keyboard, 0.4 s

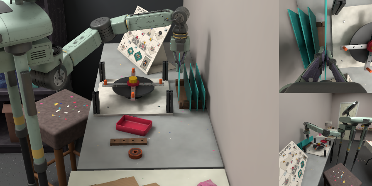R 170 763 1665, 0 100 -1, -100 1 8, 3. Base. Camera 908, -1 47 88, 100 2 0

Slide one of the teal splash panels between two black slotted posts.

> a29 r64 w9 q2 x3
